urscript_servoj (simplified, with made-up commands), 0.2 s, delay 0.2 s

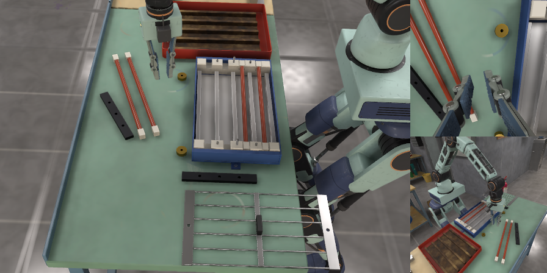R joints -7 40 -9 90 7 51 70, 574 9 94, -1 0 -100, -96 -27 1, 22. Torso joints 329. Base. Camera 476 982 941, -2 -66 -75, -100 -2 4
servoj([-0.1178, 0.7012, -0.1493, 1.5713, 0.1293, 0.8919, 1.2162])
rq_move(214)
set_torso([0.329])
set_base([0.000, 0.000, 0.0000])

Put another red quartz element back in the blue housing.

servoj([-0.0706, 0.8793, -0.1301, 1.3002, 0.1249, 0.9679, 1.1393])
